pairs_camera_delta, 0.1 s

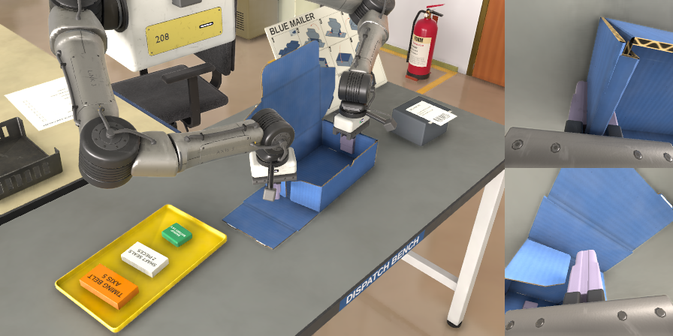R 49 49 1225, 6 71 70, -99 11 -2, 0. L 257 -59 1448, 2 81 58, -65 45 -61, 8. Base. Camera 1648, -2 -81 -58

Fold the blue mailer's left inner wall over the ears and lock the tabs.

R: position x=-27 y=+24 z=-27 rotation rx=+0.1 ry=-7.8 rz=-14.1 | L: position x=+0 y=-1 z=+0 rotation rx=-1.6 ry=-0.8 rz=+1.2 grip=-8 | base forward=+0 left=+0 turn_left=+0.0
